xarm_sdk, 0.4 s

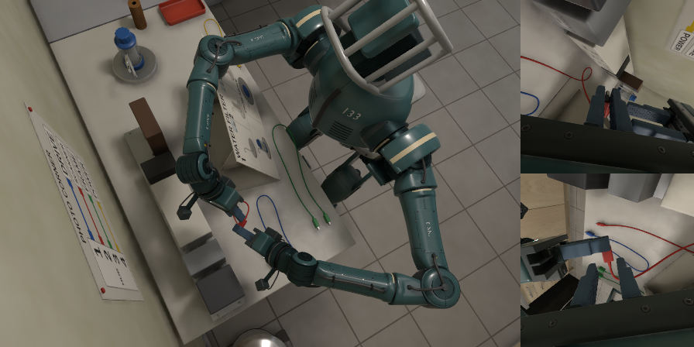R 485 105 227, -22 46 -86, 35 -79 -51, 27. L 493 140 184, 31 -80 -51, 32 -42 85, 9. Base. Camera 603 289 1134, -24 -25 -94, -84 53 7
right.set_servo_cartesian([485.4, 104.8, 227.0, -149.5, 0.9, 24.7])
right.set_gripper_position(212)
left.set_servo_cartesian([492.7, 139.5, 184.2, 121.0, 7.3, 25.1])
left.set_gripper_position(67)
base.move(0.0, 0.0, 0.0)

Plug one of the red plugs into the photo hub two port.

right.set_servo_cartesian([475.1, 120.4, 193.3, -149.4, 1.0, 25.0])
left.set_servo_cartesian([492.8, 139.5, 184.1, 121.0, 7.3, 25.1])
left.set_gripper_position(0)
base.move(-0.1, 0.0, 0.0)
